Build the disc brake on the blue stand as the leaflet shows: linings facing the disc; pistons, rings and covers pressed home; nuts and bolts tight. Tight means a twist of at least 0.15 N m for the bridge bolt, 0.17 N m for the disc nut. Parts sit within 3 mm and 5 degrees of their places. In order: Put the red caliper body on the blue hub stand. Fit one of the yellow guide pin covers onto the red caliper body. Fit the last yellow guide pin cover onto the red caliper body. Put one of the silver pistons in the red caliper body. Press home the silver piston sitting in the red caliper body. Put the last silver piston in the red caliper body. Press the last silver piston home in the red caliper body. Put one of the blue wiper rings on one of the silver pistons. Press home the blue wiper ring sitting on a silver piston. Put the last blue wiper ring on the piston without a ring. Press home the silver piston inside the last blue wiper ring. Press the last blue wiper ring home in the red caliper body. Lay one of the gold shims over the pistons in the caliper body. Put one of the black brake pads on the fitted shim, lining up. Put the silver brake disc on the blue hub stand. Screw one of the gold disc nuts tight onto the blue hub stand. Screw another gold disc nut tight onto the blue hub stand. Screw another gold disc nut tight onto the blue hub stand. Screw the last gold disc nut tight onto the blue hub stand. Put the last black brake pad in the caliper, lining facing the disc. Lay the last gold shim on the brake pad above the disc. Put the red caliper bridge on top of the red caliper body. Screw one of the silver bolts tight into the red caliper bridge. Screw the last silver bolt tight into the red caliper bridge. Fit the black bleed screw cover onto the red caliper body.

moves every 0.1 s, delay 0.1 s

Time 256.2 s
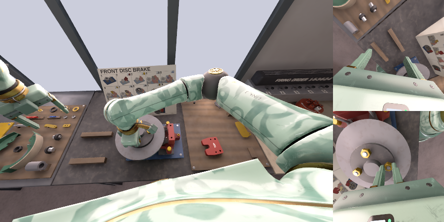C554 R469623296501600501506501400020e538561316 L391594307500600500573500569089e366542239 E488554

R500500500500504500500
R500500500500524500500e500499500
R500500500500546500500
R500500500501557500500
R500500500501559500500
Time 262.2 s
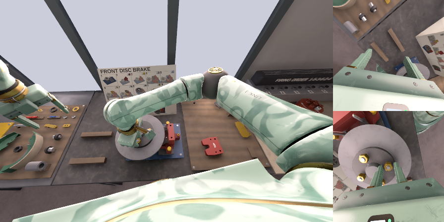C554 R469623296501600501490501400030e538560316 L391594307500600500573500569089e366542239 E488554

hold
hold
hold
R500499500500504500500
R500499500500524500500
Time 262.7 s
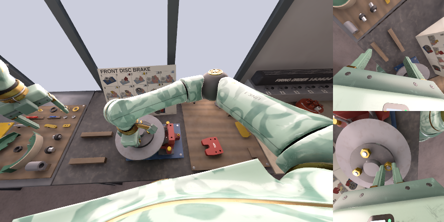C554 R469623296501600501506501400020e538561316 L391594307500600500573500569089e366542239 E488554

R500499500500546500500
R500499500500557500500e499490502
R501499500500559500500
R501499499501560500500
R501499499501560500500
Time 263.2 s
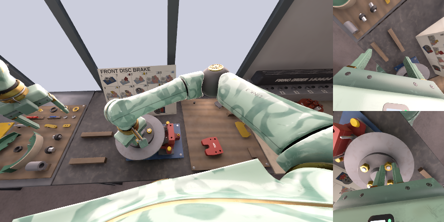C554 R469623296500600501434501424020e537557317 L391594307500600500573500569089e366542239 E488554

R501499499500560500500
R501499499500560500500
R501499499500559499500
R501499499500559499500
R501499499500560499500
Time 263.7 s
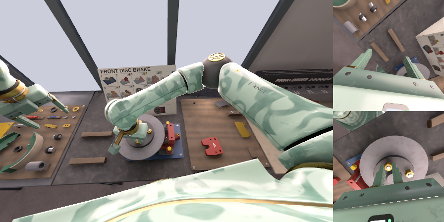C554 R469623296500600501401500513020e536550318 L391594307500600500573500569089e366542239 E488554

R501499499500560499500
R501499499500559499500e495488499
R501499499500560499500
R501499499500560499500
R501499499500560499500
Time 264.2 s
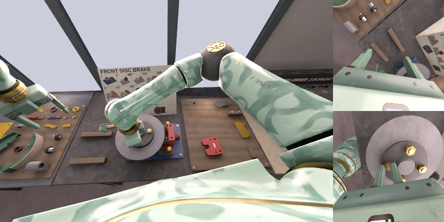C554 R469623296500600501465499594020e533542317 L391594307500600500573500569089e366542239 E488554

R501499499500559499500
R501499498500559499500
R501499498500560499500
R502499498500560500500
R502499498500560500500
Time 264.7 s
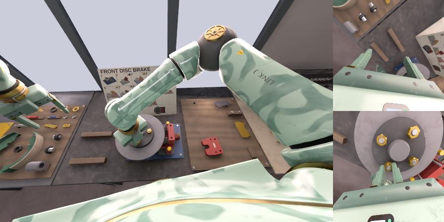C554 R468623296500600501575499566020e529534316 L391594307500600500573500569089e366542239 E488554

R502499498500559499500
R502499498500559499500
R502499498500556499500
R502499498500536499500
hold
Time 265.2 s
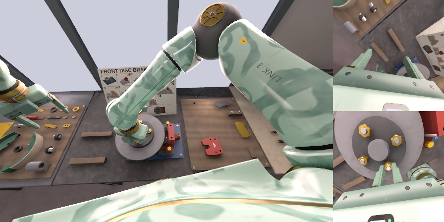C554 R469623296499600501597501475020e525524312 L391594307500600500573500569089e366542239 E488554

R502499498500502499500
hold
hold
R502499498500499499510
hold
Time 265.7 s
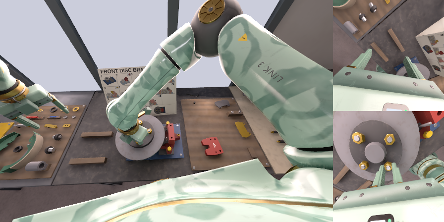C554 R469623296500600501589501454020e524523311 L391594307500600500573500569089e366542239 E488554

hold
hold
R499500500500496500500
R499500500500478500500
R500499500500458500500
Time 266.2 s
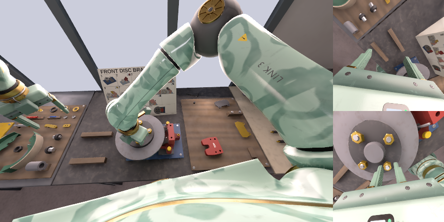C554 R469623296500600501590500456030e524523311 L391594307500600500573500569089e366542239 E488554

R501499500500448500500
R501500499499446500500
R500500500499446500500
R500500500500447500500
R500499500500447501500
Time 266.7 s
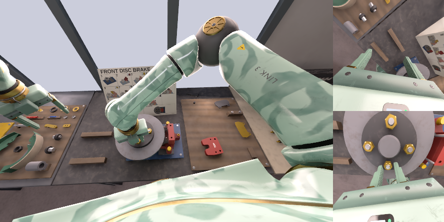C554 R469623296501600501591499542030e528531315 L391594307500600500573500569089e366542239 E488554

R500499499500446500500
R500500500500446500500
R500500500500447500500
R500500500500447500500
R500500500500446500500
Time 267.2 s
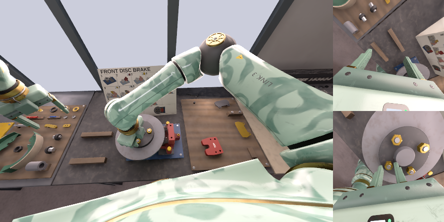C554 R469623296500600501516499599030e532539317 L391594307500600500573500569089e366542239 E488554

R500500500500446500500
R500499500500447500500
R501500500500447500500
R500500500499450500493
R500501499500468500500
